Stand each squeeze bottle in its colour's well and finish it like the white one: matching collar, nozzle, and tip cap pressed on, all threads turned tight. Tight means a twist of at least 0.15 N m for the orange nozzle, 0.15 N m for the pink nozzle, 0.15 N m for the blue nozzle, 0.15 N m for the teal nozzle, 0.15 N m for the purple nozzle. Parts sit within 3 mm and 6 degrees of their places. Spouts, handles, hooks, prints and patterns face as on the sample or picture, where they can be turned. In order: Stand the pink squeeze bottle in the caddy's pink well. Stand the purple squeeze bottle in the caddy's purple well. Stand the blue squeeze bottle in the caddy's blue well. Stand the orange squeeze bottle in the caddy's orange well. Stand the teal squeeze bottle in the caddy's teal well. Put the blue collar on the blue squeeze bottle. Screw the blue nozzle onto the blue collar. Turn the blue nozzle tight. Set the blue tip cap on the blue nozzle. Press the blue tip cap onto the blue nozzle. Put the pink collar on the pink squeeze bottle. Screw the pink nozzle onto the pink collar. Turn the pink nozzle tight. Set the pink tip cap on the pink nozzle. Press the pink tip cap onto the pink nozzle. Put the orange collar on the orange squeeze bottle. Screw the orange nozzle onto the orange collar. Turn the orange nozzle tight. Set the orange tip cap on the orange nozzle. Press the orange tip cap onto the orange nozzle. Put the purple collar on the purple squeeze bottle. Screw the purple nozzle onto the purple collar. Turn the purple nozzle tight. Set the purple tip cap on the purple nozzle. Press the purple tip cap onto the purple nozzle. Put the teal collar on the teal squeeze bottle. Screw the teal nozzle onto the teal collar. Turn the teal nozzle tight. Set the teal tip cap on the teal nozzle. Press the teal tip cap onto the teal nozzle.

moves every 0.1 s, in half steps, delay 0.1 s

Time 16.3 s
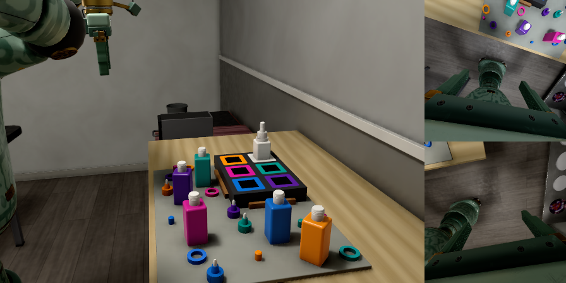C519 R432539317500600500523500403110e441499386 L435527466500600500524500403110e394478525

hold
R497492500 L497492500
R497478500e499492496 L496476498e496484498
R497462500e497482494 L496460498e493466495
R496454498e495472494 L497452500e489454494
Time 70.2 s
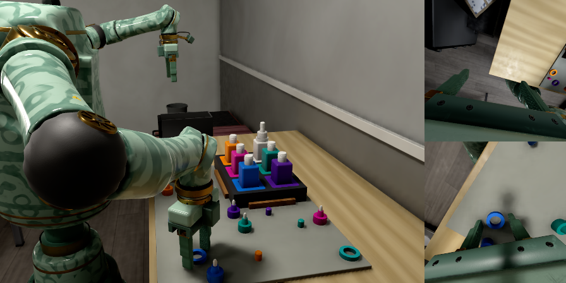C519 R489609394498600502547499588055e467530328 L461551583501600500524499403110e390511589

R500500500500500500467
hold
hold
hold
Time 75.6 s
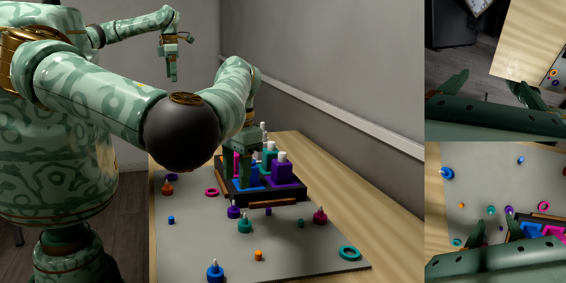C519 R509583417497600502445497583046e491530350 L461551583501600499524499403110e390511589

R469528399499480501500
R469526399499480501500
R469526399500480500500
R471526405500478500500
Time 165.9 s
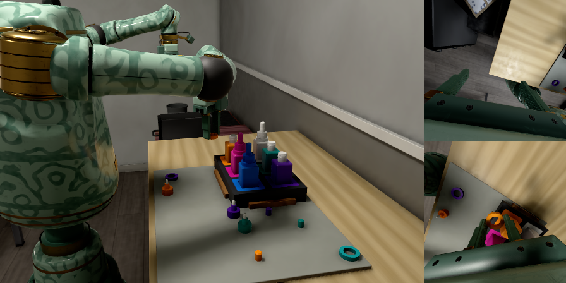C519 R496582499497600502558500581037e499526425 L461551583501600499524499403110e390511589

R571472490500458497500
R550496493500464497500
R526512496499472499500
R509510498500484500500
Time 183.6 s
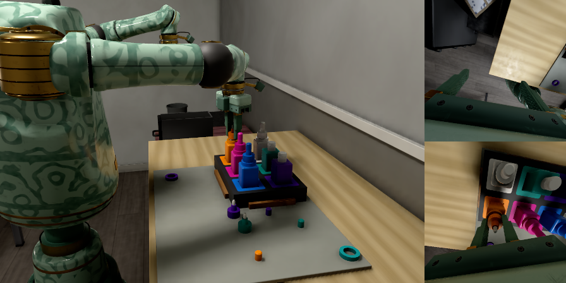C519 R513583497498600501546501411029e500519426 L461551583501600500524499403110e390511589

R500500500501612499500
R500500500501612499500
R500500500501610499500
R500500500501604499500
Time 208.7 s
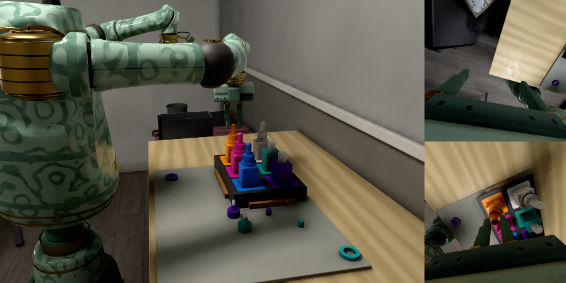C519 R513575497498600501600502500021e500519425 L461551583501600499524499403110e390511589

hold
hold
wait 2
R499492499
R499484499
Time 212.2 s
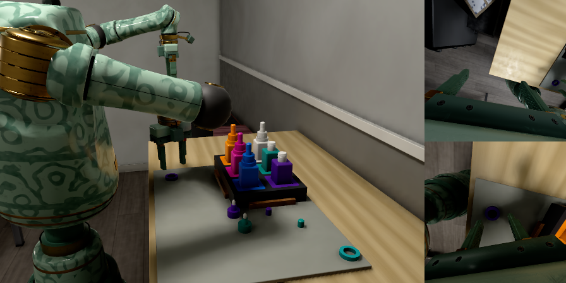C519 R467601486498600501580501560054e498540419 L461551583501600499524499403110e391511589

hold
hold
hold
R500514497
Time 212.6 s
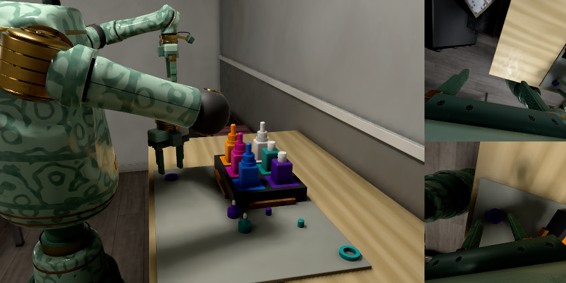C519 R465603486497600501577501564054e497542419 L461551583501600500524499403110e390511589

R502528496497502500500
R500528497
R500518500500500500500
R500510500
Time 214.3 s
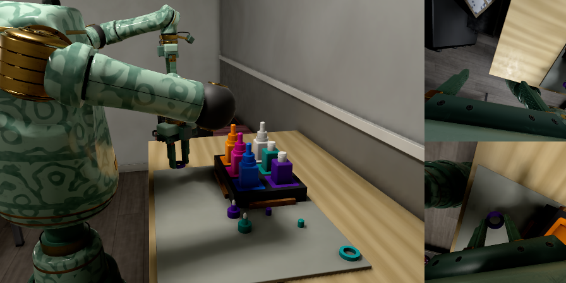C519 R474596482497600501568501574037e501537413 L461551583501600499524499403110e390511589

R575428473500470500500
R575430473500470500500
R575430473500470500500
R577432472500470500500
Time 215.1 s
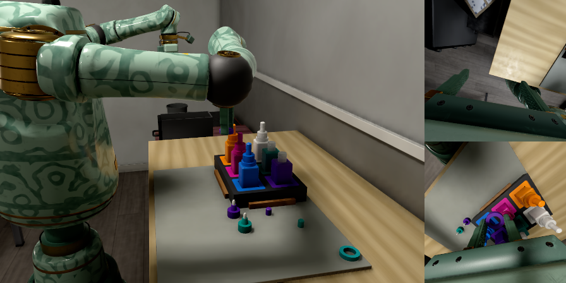C519 R510569470497600501528500596037e506523398 L461551583501600499524499403110e390511589

R600510462500468497500
R596520463500470497500
R585524469500470497500
R571526474499470499500
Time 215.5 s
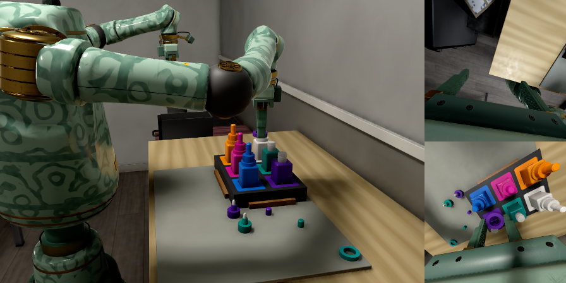C519 R531571463497600502505498600037e506527396 L461551583501600500524499403110e390511589

R545528484499474499500
R520528493500480497500
R506518497
hold
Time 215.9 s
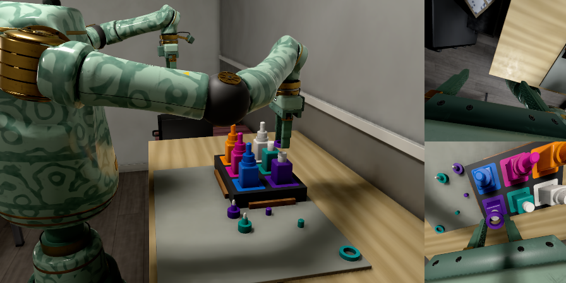C519 R542577459497600502486498599037e505532398 L461551583501600500524499403110e390511589

hold
hold
hold
R500506500
R501514501
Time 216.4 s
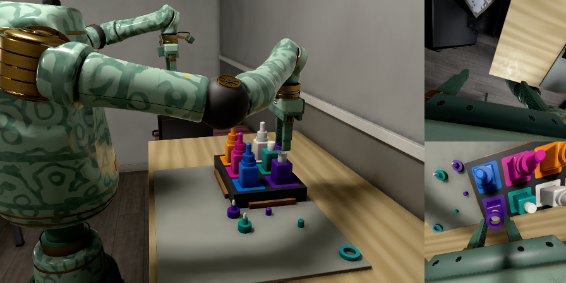C519 R542578459498600502485498599037e504532398 L461551583501600499524499403110e391511589

R501516501
R500512500
R499512499
R499514499
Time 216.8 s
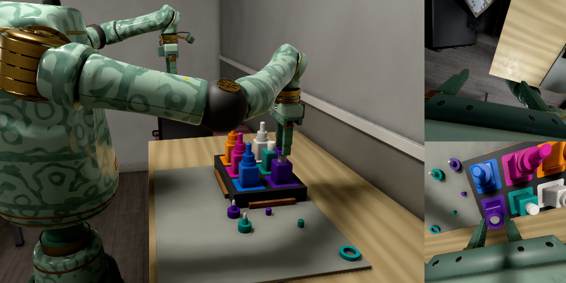C519 R543581459498600502485498599037e504534398 L461551583501600499524499403110e391511589

R500520500
R500524500
R499520499
R500510500499498499500
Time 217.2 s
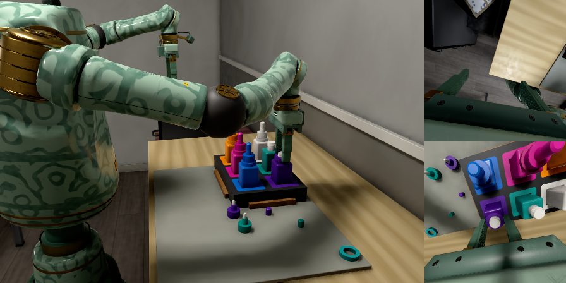C519 R543586459498600502485498599037e503536399 L461551583501600499524499403110e391511589

hold
R499500501500500500500
hold
R499500499
R499500499500500500512
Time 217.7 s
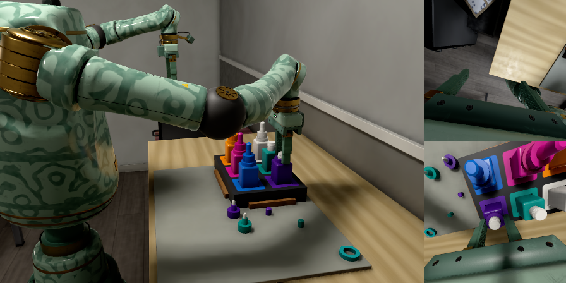C519 R543586459498600501485498599037e503537399 L461551583501600500524499403110e390511589

hold
hold
hold
R499494499500498500500
R493472495500492500500
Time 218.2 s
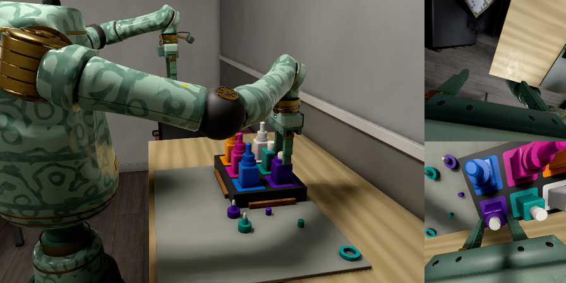C519 R543587459498600501485498599049e503537399 L461551583501600499524499403110e390511589

R485448489500484500497
R466434471500480500500
R442434453500480500500
R425446440500480500500
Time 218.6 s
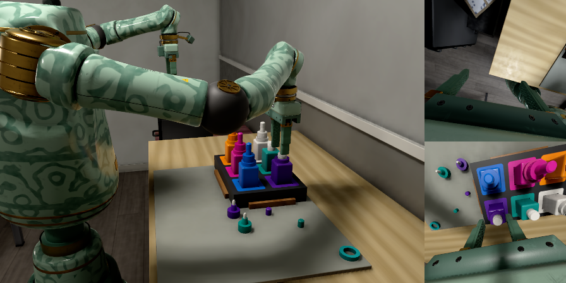C519 R539577457498600502475498597046e504533393 L461551583501600499524499403110e391511589

R419468436500480503500
R424508439498480504500
R431548444498480504500
R442578453500480503500e465564448
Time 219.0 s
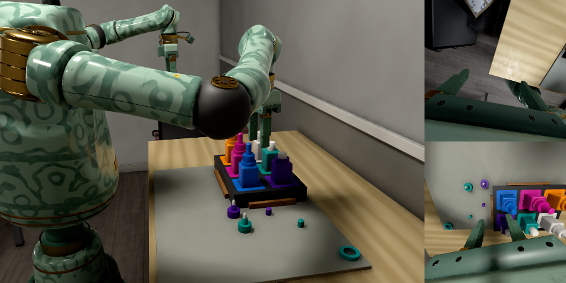C519 R523571444499600502461498592046e503530375 L461551583501600499524499403110e390511589

R453590462499480501500e460574461
R459586469499480501500
R467574475499482501500
R480556483500484500500
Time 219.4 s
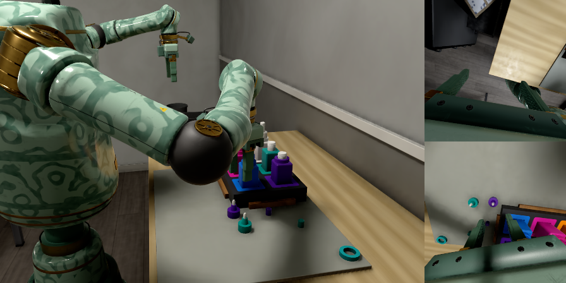C519 R512588435497600501447498585046e495544365 L461551582501600499524499403110e390510589

R491538492500488500500
R497520497500494500500
R500506500500498500500
hold
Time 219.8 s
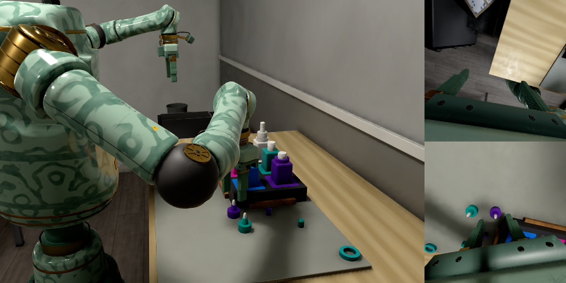C519 R509597433497600501440497580046e490551363 L461551583501600499524499403110e390510589

hold
R499522501
R499544501
R500550500
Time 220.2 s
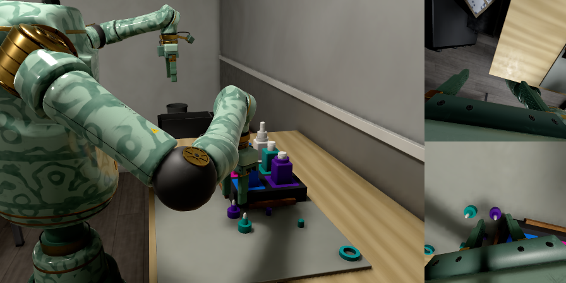C519 R509600433497600501440497580046e490552363 L461551583501600500524499403110e390510589

R499546499
R499534499
R500518500
R500506500
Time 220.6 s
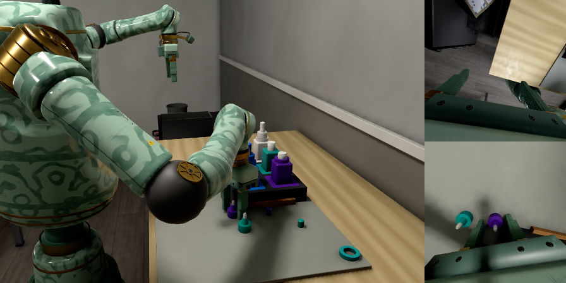C519 R509609433497600501440497580046e486557364 L461551583501600500524499403110e390510589

R500502500
hold
hold
R499498501500500500468
hold
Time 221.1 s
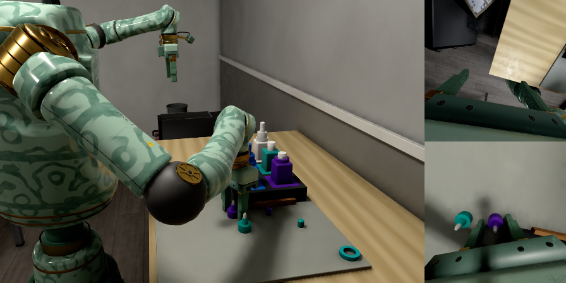C519 R509610433497600502440497580046e486558364 L461551583501600500524499403110e390510589

R499500499
hold
R500496500500498500500
R501474501500494500500
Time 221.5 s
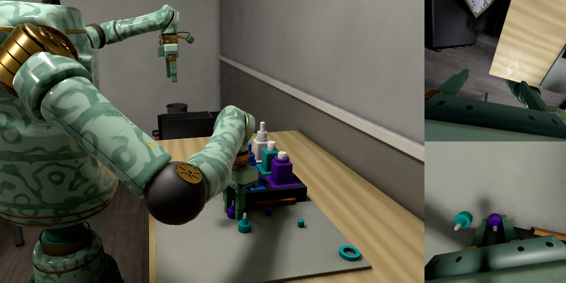C519 R509610433497600501440497580029e486558364 L461551583501600500524499403110e390510589

R503450503500488500500
R514426509500480500500e529466512
R526412520500472500500
R532408527500470500500
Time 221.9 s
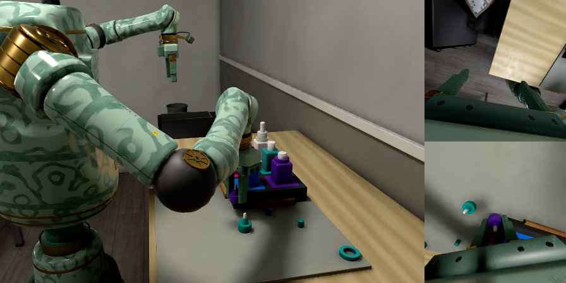C519 R511598435498600502431497572029e490553365 L461551583501600500524499403110e390511589

R535410530499470501500
R537412529499468501500
R539414532500468500500
R547426538501468499500
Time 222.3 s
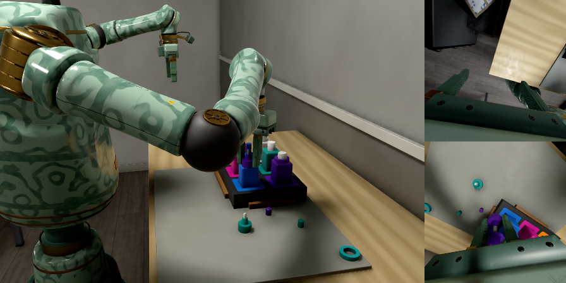C519 R518581440497600500417497556029e499541372 L461551583501600500524499403110e390511589

R558446544500470500500
R568478552500470500500
R572508557501468499500
R564524550500468497500e500514581
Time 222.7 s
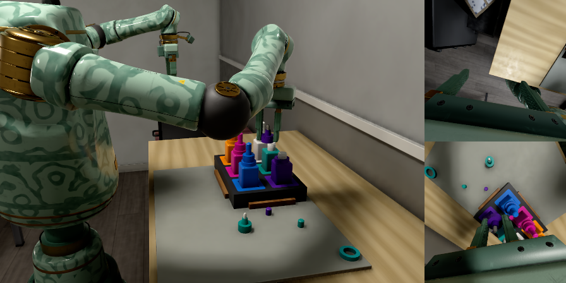C519 R533570452496600500405496532029e504533386 L461551583501600500524499403110e390511589

R552526540500470497500
R530528524500474497500
R511530509501480499500
R503520500501490499500
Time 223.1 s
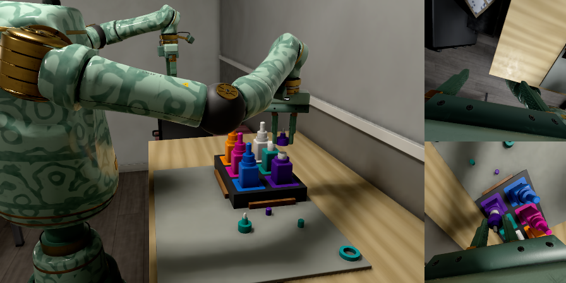C519 R542576459497600500401497512029e503536401 L461551583501600500524499403110e391511589

hold
hold
hold
R499508499
R500518500500500497500
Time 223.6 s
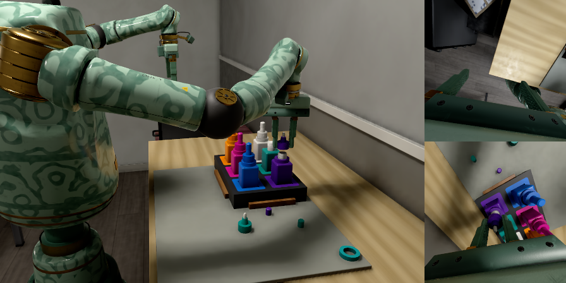C519 R542577459497600501400497509029e502538402 L461551583501600500524499403110e390511589

R500518500
R499514501
R499512499
R499512499500508500500
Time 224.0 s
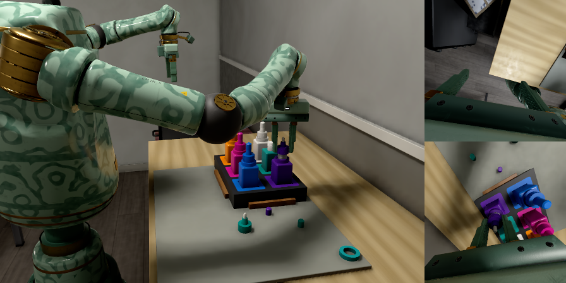C519 R542581459498600501400498509029e502540402 L461551583501600499524499403110e390511589

R499506499500546500500
R500504500500588500500
R500504500501608501500
R499504499500612500500
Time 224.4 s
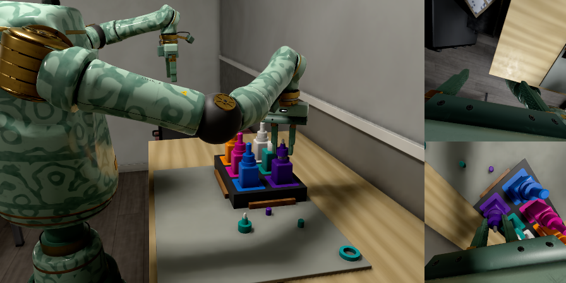C519 R542582459498600501409498541029e502540401 L461551583501600500524499403110e390511589

R497504500500614500500
R497504500501612499500
R497504500500612500500
R499504501501614501500
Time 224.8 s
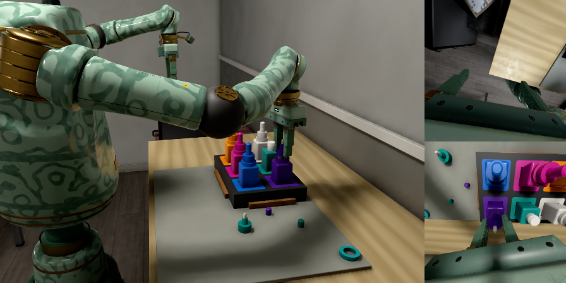C519 R543582459499600501468498595029e503537399 L461551583501600500524499403110e390511589

R499504501501614501500
R499504501501612499500
R499504501501612499500e502494496
R499504501503612500500
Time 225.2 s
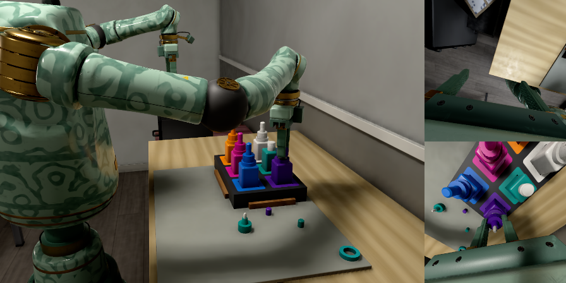C519 R543582459499600501540500592029e504533398 L461551582501600500524499403110e391511589

R499504501503614500500
R499504501501614499500
R499504501500612500500
R500504500501612499500
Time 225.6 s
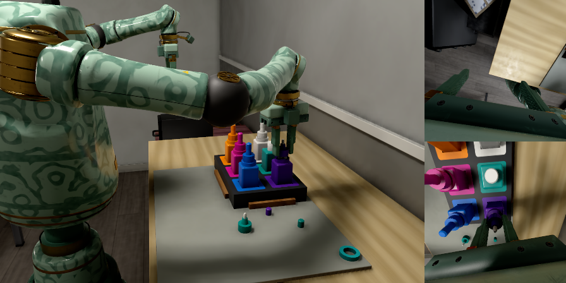C519 R542582459499600501597501522029e505530397 L461551582501600500524499403110e390511589

R500504500501614499500
R500504500501612499500
R500504500501612499500
R501504499501614499500
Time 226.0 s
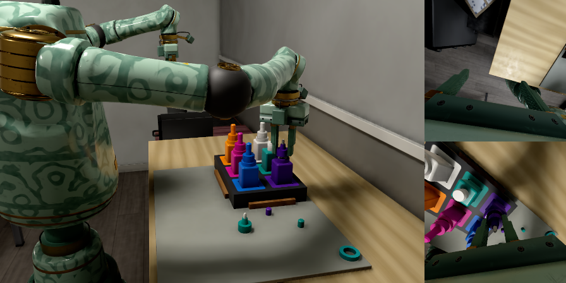C519 R542582459499600500588501452029e506527397 L461551583501600500524499403110e390511589

R501504499500614500500
R501504499499612499500
R501504499499612499500
R501504499499614499500
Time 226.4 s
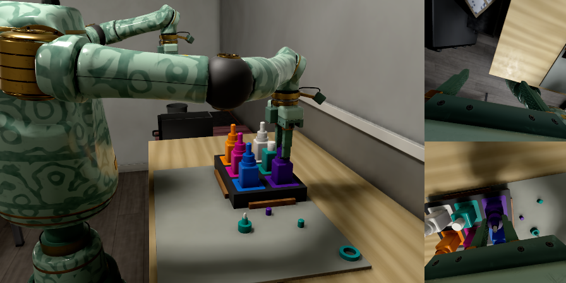C519 R542582459498600500524501403029e506523397 L461551583501600500524499403110e390511589

R500504497499614499500
R500504497499614499500
R500504497500612500500
R500504497500604500500
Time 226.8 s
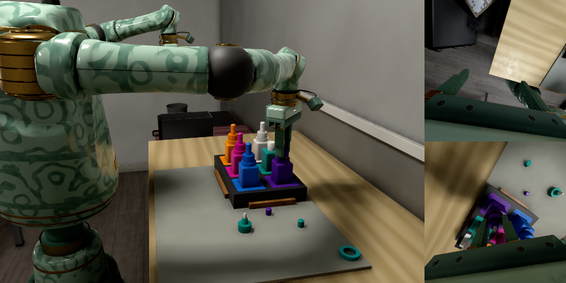C519 R542583459498600500435499424029e506518397 L461551583501600500524499403110e390511589

R500504497500566500500
R500504497499526499500
hold
hold
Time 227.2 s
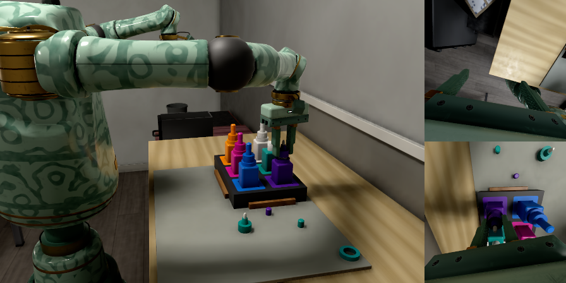C519 R543583459498600501407499463029e507516397 L461551583501600499524499403110e390511589

R500504497499500501510
R500504497500500500508
hold
hold
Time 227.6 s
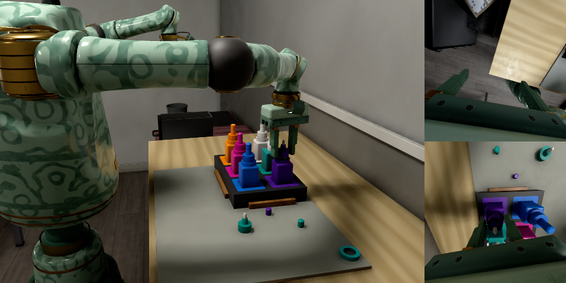C519 R543583459498600500407498464037e507516397 L461551583501600499524499403110e390511589

R499498499500494500500
R499498499500454500500
R500498500499412499500
R500498500499392499500
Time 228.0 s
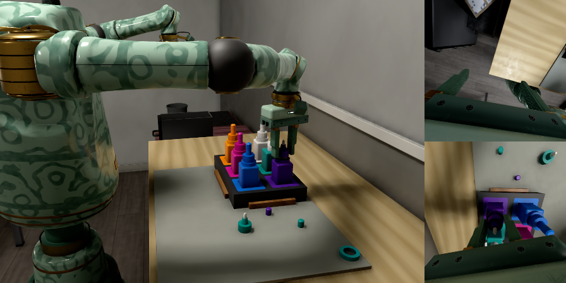C519 R543583459498600501413499452037e506517397 L461551583501600499524499403110e390511589

R499500499499390501500
R499500499499388501500
R500500500500388500500
R500498500500388500500
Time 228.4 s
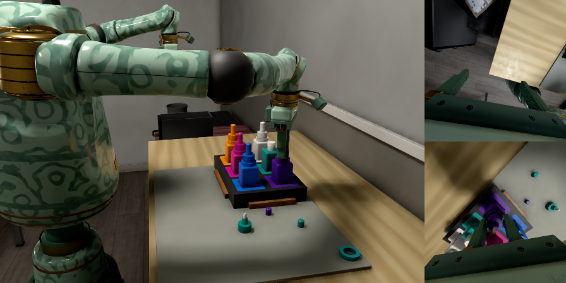C519 R543583459499600500475500403037e506521396 L461551583501600499524499403110e390511589

R499498499499388499500
R497500500497390500500
R500500500499390501500
R500500500499388501500
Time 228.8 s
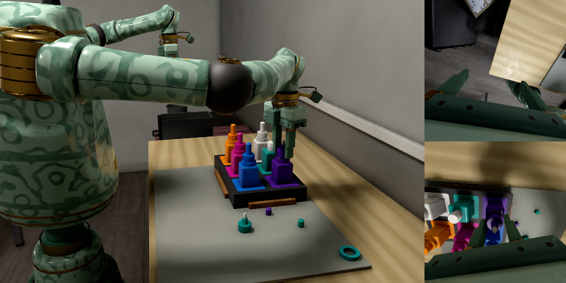C519 R543583459499600501546501411037e506525396 L461551583501600499524499403110e390511589

R500498500500388500500
R499498499500390500500
R499498499500390500500
R499500501500390500500
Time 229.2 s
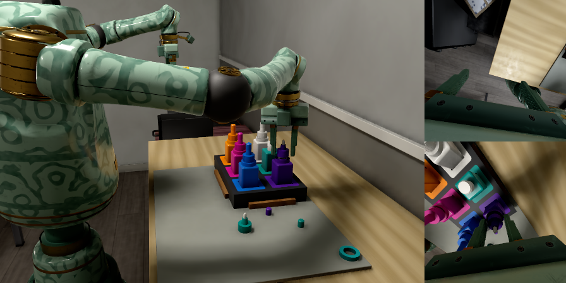C519 R543583459499600501599501485037e505529397 L461551583501600499524499403110e390511589

R499498501499390499500
R500498500499388499500
R499498501500388500500
R497500500500388500500
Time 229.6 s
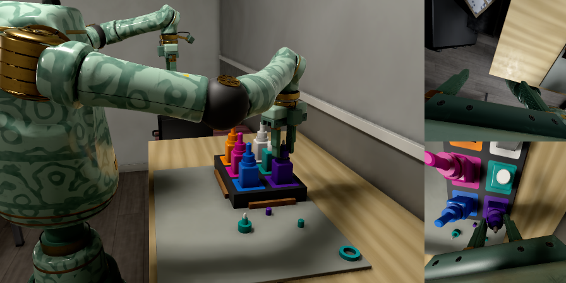C519 R543582459499600501578500563037e504533398 L461551583501600499524499403110e390511589

R499500499500388500500
R500498500500388500500
R500498500500398500500
R499500499499436499500
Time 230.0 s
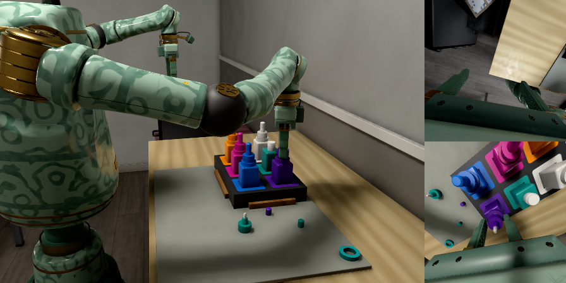C519 R542582459498600502505498600037e503536399 L461551583501600500524499403110e390511589

R499500499499476499500
hold
R500498500500502500477
hold
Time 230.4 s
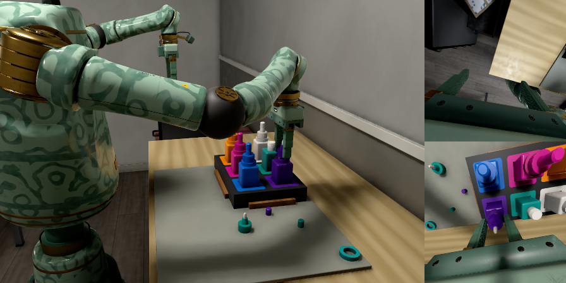C519 R542582459498600501477498597037e503537399 L461551583501600500524499403110e390511589

hold
hold
R499500501500506500500
R499500501500546500500
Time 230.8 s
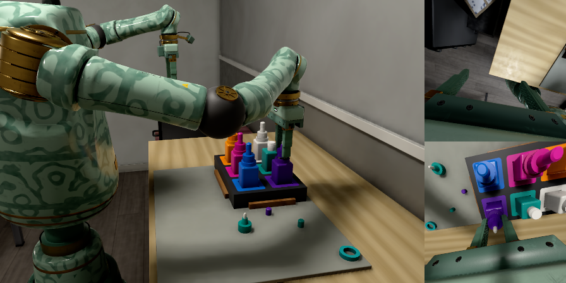C519 R543582459498600501477498597029e503537399 L461551583501600500524499403110e390511589

R500500500500588500500
R499502499503608500500
R499502499501610499500
R500502500500612500500
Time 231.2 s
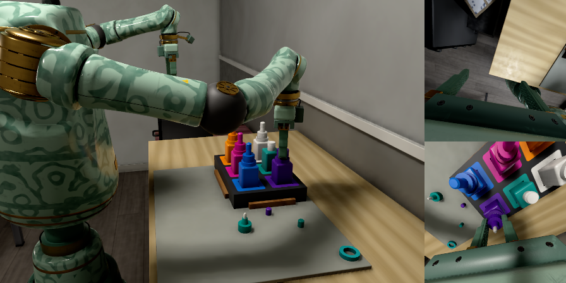C519 R542582459498600501530499595029e504535398 L461551583501600499524499403110e390511589

R500502500500612500500
R500502500501612499500
R499502499501612499500
R501502499501610499500
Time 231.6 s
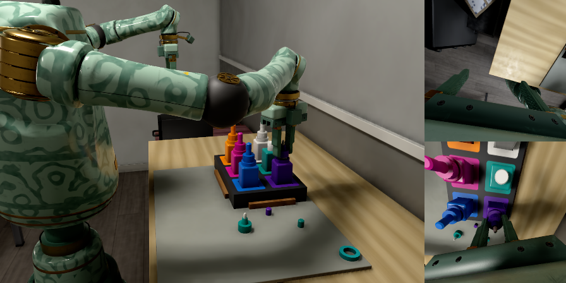C519 R542582459499600501591501541029e505531397 L461551583501600500524499403110e390511589

R501502499501610499500
R501502499501612499500
R500502500500612497500
R500502500499612499500
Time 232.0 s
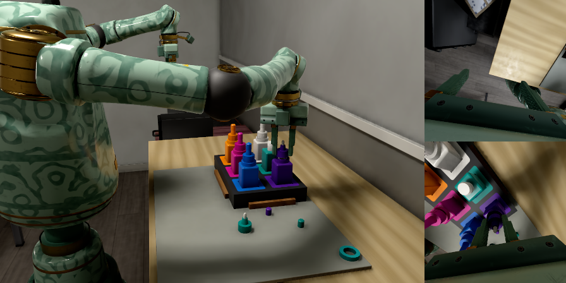C519 R542583459499600501596502471029e505527397 L461551583501600499524499403110e390511589

R501502499501612499500
R501502499501612499500
R499502499499612499500
R499502499499610499500
